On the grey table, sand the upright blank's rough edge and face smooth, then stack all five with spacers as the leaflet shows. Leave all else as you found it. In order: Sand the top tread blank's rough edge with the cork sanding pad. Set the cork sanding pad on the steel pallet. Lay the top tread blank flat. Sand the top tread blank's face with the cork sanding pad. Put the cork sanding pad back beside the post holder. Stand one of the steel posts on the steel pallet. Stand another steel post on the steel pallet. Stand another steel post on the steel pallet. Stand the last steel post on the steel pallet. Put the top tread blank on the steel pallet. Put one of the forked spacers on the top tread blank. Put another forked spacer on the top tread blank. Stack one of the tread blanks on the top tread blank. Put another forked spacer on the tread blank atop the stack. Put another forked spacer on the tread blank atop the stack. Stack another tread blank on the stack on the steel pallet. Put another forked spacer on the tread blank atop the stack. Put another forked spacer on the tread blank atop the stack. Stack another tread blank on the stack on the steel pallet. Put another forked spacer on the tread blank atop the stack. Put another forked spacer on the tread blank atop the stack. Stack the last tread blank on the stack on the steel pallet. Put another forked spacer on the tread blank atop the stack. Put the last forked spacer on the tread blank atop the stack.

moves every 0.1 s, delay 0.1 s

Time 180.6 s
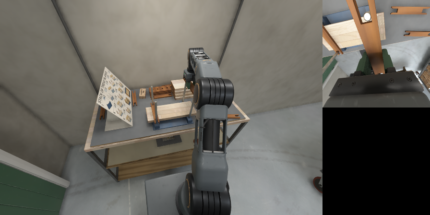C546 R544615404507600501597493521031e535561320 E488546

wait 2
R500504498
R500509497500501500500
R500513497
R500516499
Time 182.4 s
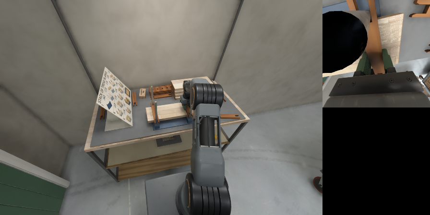C546 R544663404507600501598493521031e535573330 E488546

hold
hold
hold
R500500500500500500511
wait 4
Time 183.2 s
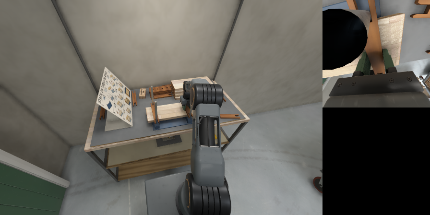C546 R544663404507600502598493521038e535573330 E488546

hold
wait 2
R500492500
R500482500
R501467500
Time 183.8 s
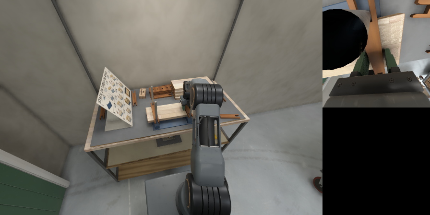C546 R544662404507600501598493521042e535572329 E488546

R502455501500498500500
R504449503500492500500
R508450505501484499500
R513463508501477499500
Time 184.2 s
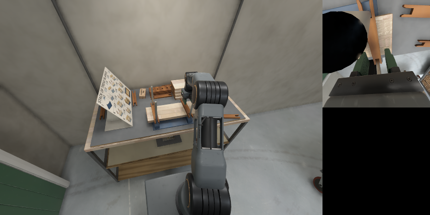C546 R544645405507600502596493525042e535566325 E488546

R516479511501472498500
R519494515501470498500
R521504518502469498500
R522511520502468498500
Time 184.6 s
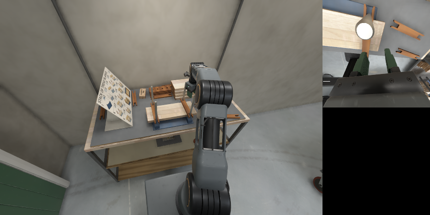C546 R551634409507599507580490560042e538566324 E488546

R522517522502468498500
R522521523502470499500
R521522522502472499500
R516518518502478499500
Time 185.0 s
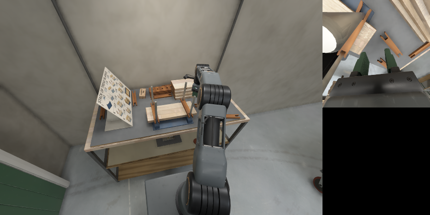C546 R560641418505599512545487588042e543575330 E488546

R509512512501486499500
R504505506501493499500
hold
hold
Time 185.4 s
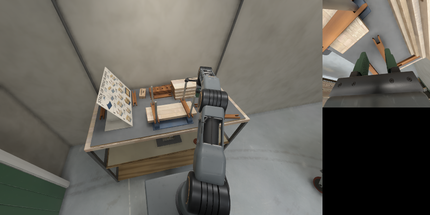C546 R565646424503599515523485596042e546583335 E488546

hold
hold
B499500495
B497500486
B494500475
